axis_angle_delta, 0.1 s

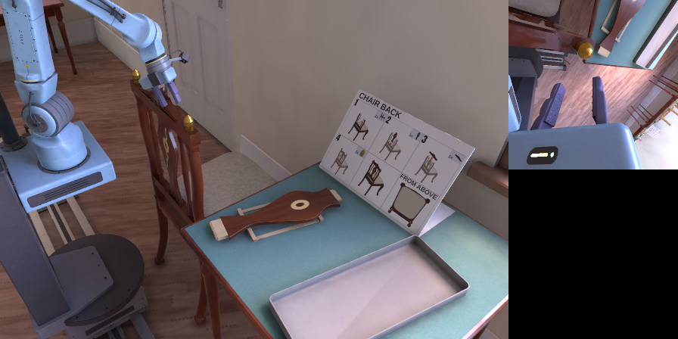R 356 -289 1068, 20 -37 -91, 47 -78 42, 44. Base. Camera -69 -1270 1645, 45 64 -62, 81 -58 0

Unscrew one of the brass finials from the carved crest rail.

position: 1.2 4.8 0.7; rotation: -0.14 0.19 0.97 13.4
